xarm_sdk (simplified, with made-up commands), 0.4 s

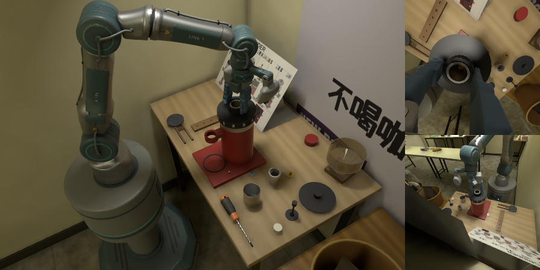R 517 -100 274, 0 1 -100, 47 -88 -1, 56. Base. Camera 206 -814 980, 15 67 -73, 94 -32 -10
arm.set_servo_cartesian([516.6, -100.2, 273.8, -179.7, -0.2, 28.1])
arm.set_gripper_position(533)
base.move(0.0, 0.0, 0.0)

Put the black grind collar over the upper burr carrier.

arm.set_servo_cartesian([507.3, -103.2, 273.6, -179.2, 0.4, 9.2])
arm.set_gripper_position(441)
base.move(0.1, 0.2, 0.0)
